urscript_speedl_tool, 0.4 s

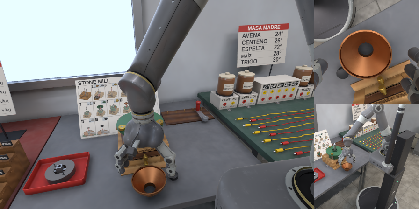R -45 416 405, 0 100 0, -95 0 31, 132, tips 0 -79 176, 30 76 178, 0 76 178, -30 76 178. Base. Camera 533, -1 44 90, 100 3 0

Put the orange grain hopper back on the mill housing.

speedl(in_tool([-0.001, -0.001, 0.018, 0.01, 0.00, -0.02]), a=5)
rq_move(33)
set_thumb([0.000, 0.000, 0.000])
set_index([0.000, 0.000, 0.000])
set_middle([0.000, 0.000, 0.000])
set_ring([0.000, 0.000, 0.000])
set_base([0.000, 0.000, 0.000])
